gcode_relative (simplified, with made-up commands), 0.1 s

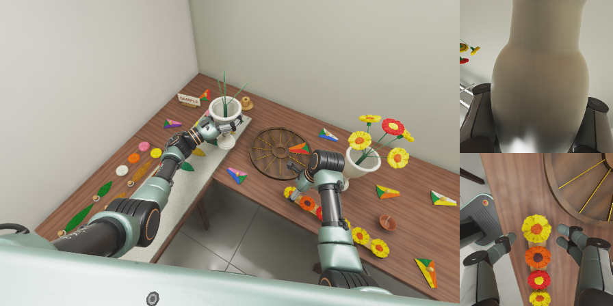R 477 -194 67, 7 12 -99, 87 -49 0, 66, tips 0 -42 146, 12 41 147, -12 41 147. L 670 56 256, 64 -74 20, 76 65 0, 45, tips 0 35 144, 12 -25 145, -12 -30 145. Base. Camera 124 8 823, 54 6 -84, 12 -99 0

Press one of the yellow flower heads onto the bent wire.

T1 G91 G1 X0.1 Y1.4 Z-8.6 A0.0 B0.0 C0.0 S65.4
T2 G91 G1 X0.0 Y0.0 Z0.0 A0.0 B0.0 C0.0 S30.8
